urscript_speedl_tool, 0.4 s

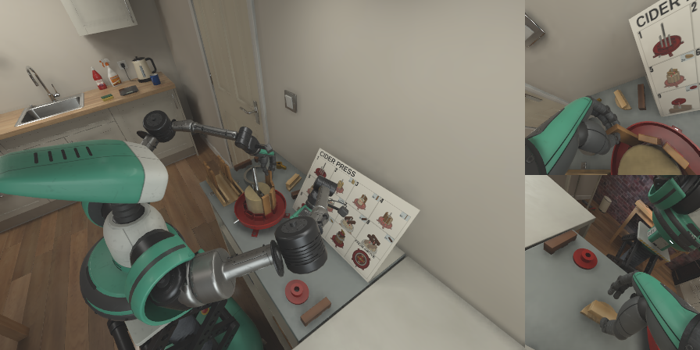R 66 756 516, 0 100 -1, -84 0 -54, 44, tips 15 18 124, 24 76 125, 6 76 125, -10 40 66, -21 38 59. L -49 651 794, -3 99 -14, -63 -13 -77, 6, tips 14 -37 124, 24 -58 125, 6 -58 125, -11 -43 56, -22 -42 51. Base. Camera 831, -7 64 76, 99 11 0

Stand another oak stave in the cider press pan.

speedl(in_tool([0.000, 0.000, 0.000, 0.00, 0.00, 0.00]), a=5) # right
rq_move(139) # right
set_thumb([0.000, 0.000, 0.000]) # right
set_index([0.000, 0.000, 0.000]) # right
set_middle([0.000, 0.000, 0.000]) # right
set_ring([0.000, 0.000, 0.000]) # right
set_little([0.000, 0.000, 0.000]) # right
speedl(in_tool([0.009, 0.022, 0.008, 0.17, -0.07, 0.01]), a=5) # left
rq_move(255) # left
set_thumb([0.000, 0.000, 0.000]) # left
set_index([0.000, 0.000, 0.000]) # left
set_middle([0.000, 0.000, 0.000]) # left
set_ring([0.000, 0.000, 0.000]) # left
set_little([0.000, 0.000, 0.000]) # left
set_base([0.000, 0.000, 0.000])
